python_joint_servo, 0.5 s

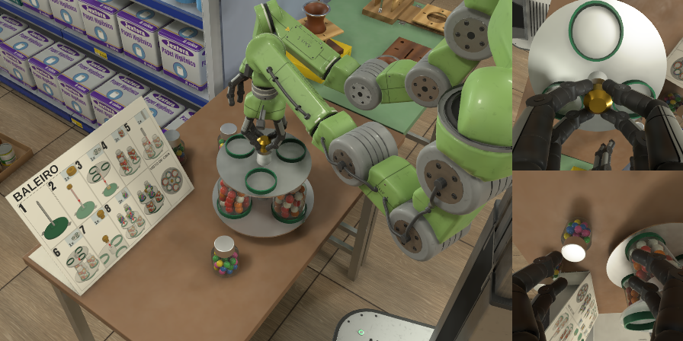R joints 20 20 26 63 148 137 -45, 587 -295 179, 11 31 -94, -93 36 1, 79, tips 19 -48 146, 18 48 147, -18 47 146, -18 -47 147. L joints -37 10 76 19 132 132 -2, 487 -109 253, 0 0 -100, 99 16 0, 10, tips 19 12 146, 18 -13 146, -18 -11 145, -18 11 145. Torso joints 818. Base. Camera 206 823 1197, 21 -65 -73, -95 -31 0
right.servo_j([0.350, 0.355, 0.446, 1.097, 2.587, 2.397, -0.781])
right.gripper.move(0.079)
right.move_thumb(0.019, -0.048, 0.146)
right.move_index(0.018, 0.048, 0.147)
right.move_middle(-0.018, 0.047, 0.146)
right.move_ring(-0.018, -0.047, 0.147)
left.servo_j([-0.647, 0.175, 1.328, 0.329, 2.298, 2.303, -0.040])
left.gripper.move(0.010)
left.move_thumb(0.019, 0.012, 0.146)
left.move_index(0.018, -0.013, 0.146)
left.move_middle(-0.018, -0.011, 0.145)
left.move_ring(-0.018, 0.011, 0.145)
torso.move(0.818)
base.move(0.000, 0.000, 0.000)

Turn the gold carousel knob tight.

right.servo_j([0.349, 0.351, 0.461, 1.091, 2.581, 2.405, -0.785])
right.move_index(0.018, 0.047, 0.147)
left.servo_j([-0.644, 0.178, 1.369, 0.267, 2.315, 2.281, -1.008])
left.gripper.move(0.000)
left.move_thumb(0.018, 0.001, 0.141)
left.move_index(0.018, 0.003, 0.139)
left.move_middle(-0.018, 0.003, 0.138)
left.move_ring(-0.018, -0.002, 0.139)
torso.move(0.815)
base.move(0.000, 0.000, 0.001)
